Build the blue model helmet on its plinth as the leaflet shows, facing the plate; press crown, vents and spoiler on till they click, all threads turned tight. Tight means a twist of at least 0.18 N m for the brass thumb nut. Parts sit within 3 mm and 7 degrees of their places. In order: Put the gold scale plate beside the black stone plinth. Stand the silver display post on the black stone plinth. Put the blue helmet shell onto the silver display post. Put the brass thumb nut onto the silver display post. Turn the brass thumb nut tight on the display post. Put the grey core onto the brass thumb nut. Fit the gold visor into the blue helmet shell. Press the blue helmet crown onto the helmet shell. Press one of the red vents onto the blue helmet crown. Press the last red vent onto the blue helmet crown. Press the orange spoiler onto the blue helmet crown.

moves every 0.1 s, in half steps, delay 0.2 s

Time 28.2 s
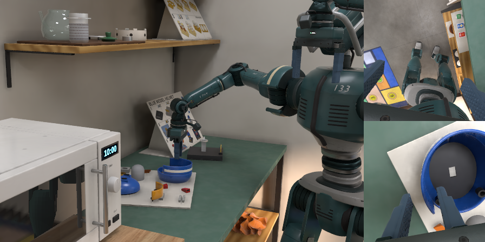C512 R498637685500600500476500403027e560548708 L586531525499600500440500580110e654493498

R500512500
hold
hold
R502502501500500500474
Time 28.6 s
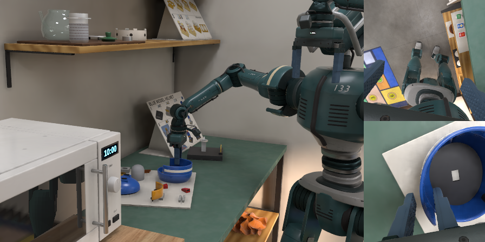C512 R498641685500600500476500403026e559548708 L586531525499600500440500580110e654493498

R504504502
hold
hold
hold
R500500500500502500500
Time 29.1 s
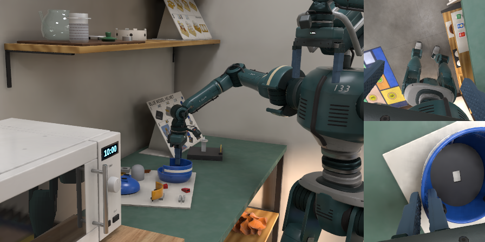C512 R499642685500600500476500403004e559548708 L586531525499600500440500580110e654493498

R504496509500512500500
R509490521500526500500
R514482533500544500500
R520474544500558500500e538492513
